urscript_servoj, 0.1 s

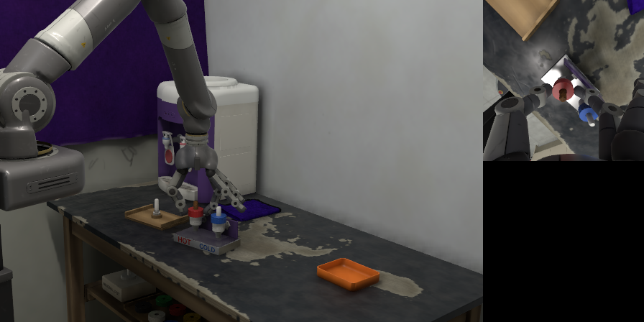R joints 11 43 13 109 -26 35 49, 573 -1 95, 0 0 -100, 71 -71 0, 38, tips 0 -32 176, 30 124 157, 0 29 178, -30 120 161. Torso joints 830. Base. Camera -641 -1147 635, 75 61 -24, 64 -77 2
servoj([0.1846, 0.7463, 0.2203, 1.9030, -0.4492, 0.6089, 0.8638])
rq_move(191)
set_thumb([0.000, -0.032, 0.176])
set_index([0.030, 0.124, 0.157])
set_middle([0.000, 0.029, 0.178])
set_ring([-0.030, 0.120, 0.161])
set_torso([0.830])
set_base([0.000, 0.000, 0.0000])

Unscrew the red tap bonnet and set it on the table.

servoj([0.1954, 0.7480, 0.2333, 1.9029, -0.4673, 0.6117, 0.8159])
rq_move(221)
set_thumb([0.000, -0.011, 0.169])
set_index([0.030, 0.117, 0.163])
set_middle([0.000, -0.004, 0.165])
set_ring([-0.030, 0.119, 0.161])
